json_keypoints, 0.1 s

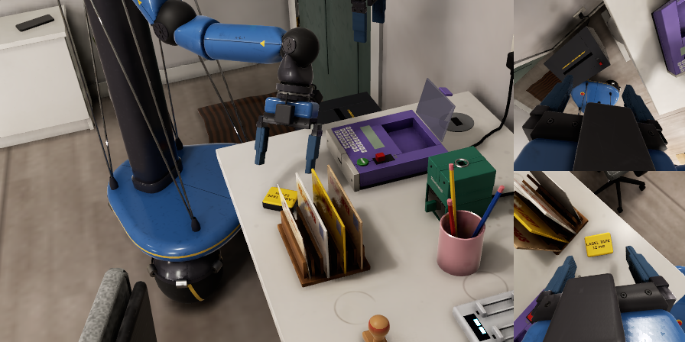R 624 -375 816, 7 -53 -85, -99 -13 0, 94. L 621 47 910, 0 0 -100, 0 -100 0, 94. Camera 1161 -1223 1577, -46 64 -61, 85 51 -10
{"right": {"points": [615.3, -312.0, 918.0, 680.4, -367.4, 816.3, 567.5, -382.8, 816.2]}, "left": {"points": [621.2, 47.1, 1029.7, 621.0, -9.8, 909.7, 621.0, 104.2, 909.7]}}

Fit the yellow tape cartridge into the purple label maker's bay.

{"right": {"points": [615.8, -312.0, 918.0, 680.7, -367.7, 816.3, 567.7, -382.8, 816.4]}, "left": {"points": [621.3, 47.1, 1009.3, 621.3, -9.9, 889.3, 621.3, 104.1, 889.3]}}
